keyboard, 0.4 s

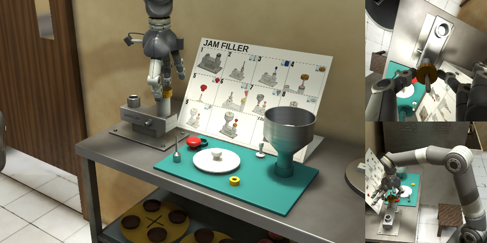R -63 397 1104, 0 100 3, 26 -3 97, 46, tips 0 -34 175, 30 113 167, 0 35 178, -30 112 167. Base. Camera 562, 0 41 91, 100 1 0

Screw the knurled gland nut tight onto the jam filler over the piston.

> s1 e43 x15 index 0 -10 5 ring 0 -9 6
